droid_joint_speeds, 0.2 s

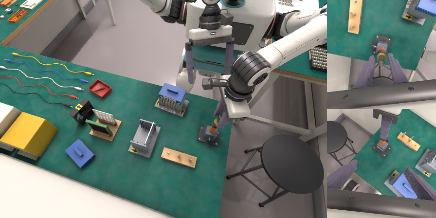R joints 137 30 -94 125 -73 72 -110, 362 -20 226, 45 23 -87, 46 -89 0, 128. L joints 133 6 -128 73 -39 80 156, 494 48 171, 0 0 -100, -95 -32 0, 35. Torso joints 197. Base. Camera 816 -67 735, -48 -13 -87, -27 96 0

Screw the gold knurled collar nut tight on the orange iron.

[0.00, 0.00, 0.00, 0.00, 0.00, 0.00, 0.00, 0.00, -0.03, 0.01, -0.02, 0.05, -0.02, -0.06, 0.02, 0.73, 0.000, 0.000, 0.000, 0.00]
